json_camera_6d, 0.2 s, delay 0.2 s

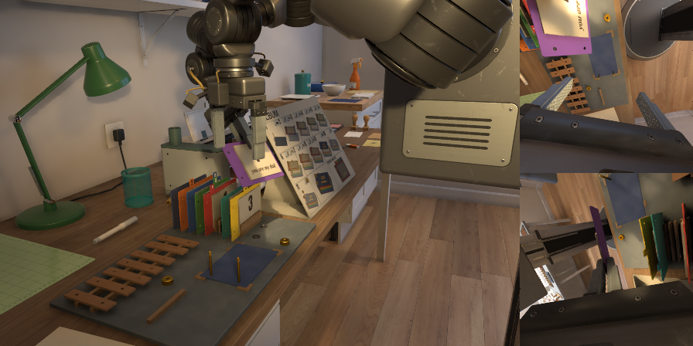R -24 -61 896, 47 87 -18, -66 48 59, 5. L -39 -48 732, 2 96 29, 62 21 -76, 110. Base. Camera 422, -2 -96 -29
{"right": {"position": [-0.024, -0.061, 0.896], "rotation": [-0.592, 0.159, -0.790, -0.655, 0.476, 0.587], "gripper": 0.005}, "left": {"position": [-0.039, -0.048, 0.732], "rotation": [0.787, -0.195, 0.586, 0.617, 0.214, -0.757], "gripper": 0.110}, "base": [0.000, 0.000, 0.000]}

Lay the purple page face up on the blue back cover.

{"right": {"position": [-0.017, -0.054, 0.868], "rotation": [-0.670, 0.147, -0.728, -0.457, 0.691, 0.560], "gripper": 0.000}, "left": {"position": [-0.040, -0.048, 0.732], "rotation": [0.787, -0.196, 0.586, 0.617, 0.214, -0.757], "gripper": 0.110}, "base": [0.000, 0.000, 0.000]}
